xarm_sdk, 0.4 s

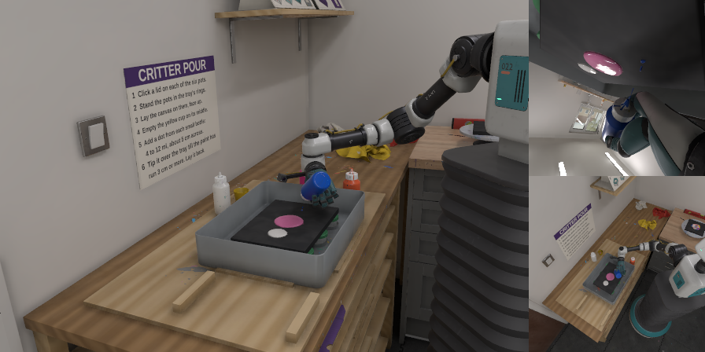R 413 -265 167, 38 77 52, -3 57 -82, 39, tips 16 22 124, 21 76 126, 3 77 125, -13 69 122, -27 71 109. Base. Camera 847 756 568, -27 -91 -32, -95 30 -4
arm.set_servo_cartesian([413.1, -265.2, 167.3, -57.7, 14.2, -17.7])
arm.set_gripper_position(348)
arm.move_thumb(16.2, 21.8, 123.9)
arm.move_index(21.2, 75.8, 125.5)
arm.move_middle(3.0, 76.6, 125.5)
arm.move_ring(-12.6, 69.5, 121.5)
arm.move_little(-27.5, 71.3, 109.4)
base.move(0.0, 0.0, 0.0)

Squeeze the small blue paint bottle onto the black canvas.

arm.set_servo_cartesian([413.1, -265.2, 168.0, -57.7, 14.1, -17.7])
arm.set_gripper_position(216)
arm.move_thumb(19.4, 59.9, 109.2)
arm.move_index(20.5, 49.6, 118.5)
arm.move_middle(3.8, 59.6, 120.7)
arm.move_ring(-11.6, 63.1, 120.6)
arm.move_little(-27.4, 70.1, 109.4)
base.move(0.0, 0.1, 0.0)
